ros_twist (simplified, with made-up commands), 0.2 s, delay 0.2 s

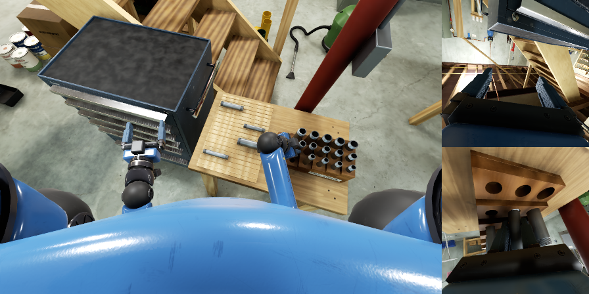R 400 -308 898, 23 -68 -70, 97 22 10, 26. L 398 244 1078, 99 9 -5, -9 100 0, 94. Base. Head 0 66. Camera 90 0 1601, 41 0 -91, 0 -100 0

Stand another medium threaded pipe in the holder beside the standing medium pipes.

right_twist: {linear: {x: 0.011, y: 0.004, z: -0.015}, angular: {x: -0.04, y: 0.19, z: -0.01}}
right_gripper: {position: 0.015}
left_twist: {linear: {x: 0.000, y: 0.000, z: 0.000}, angular: {x: 0.00, y: 0.00, z: 0.00}}
left_gripper: {position: 0.094}
cmd_vel: {linear: {x: 0.000, y: 0.000}, angular: {z: 0.00}}
head: {pan: 0.00, tilt: 0.00}
